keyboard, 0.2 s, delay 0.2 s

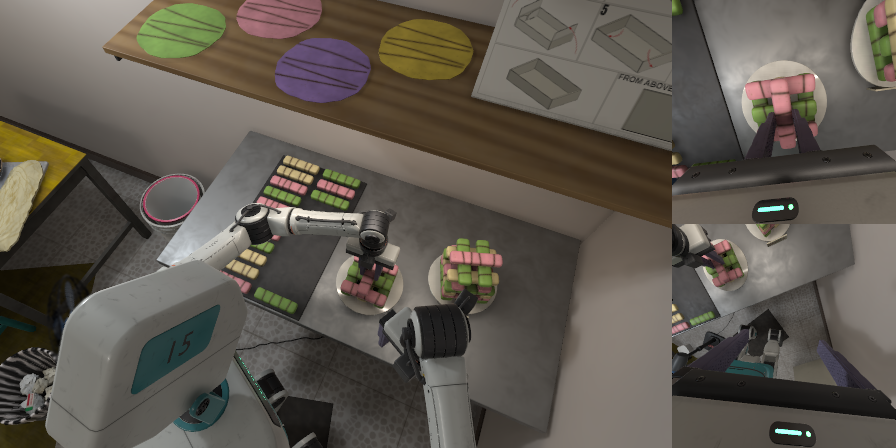R 108 763 142, 0 100 0, 60 0 -80, 128. L 62 1078 468, 0 100 0, 92 0 -40, 31. Base. Camera 1175, -3 86 50, 100 3 0

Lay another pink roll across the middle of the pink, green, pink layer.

L> f6 w1 x1
